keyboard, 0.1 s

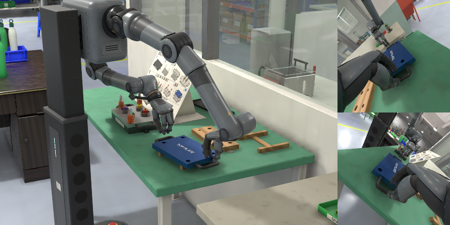R 155 764 1687, -12 98 16, -56 -20 81, 21, tips 17 28 124, 25 66 125, 6 66 125, -13 40 67. L -28 762 1952, 12 98 -18, -56 21 80, 20, tips 17 -29 123, 25 -65 125, 6 -66 124, -13 -40 67. Base. Camera 828, 0 33 94, 100 1 0

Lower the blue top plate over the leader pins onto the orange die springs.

R> a2 f4 s1 x1 L> a1 f5 s1
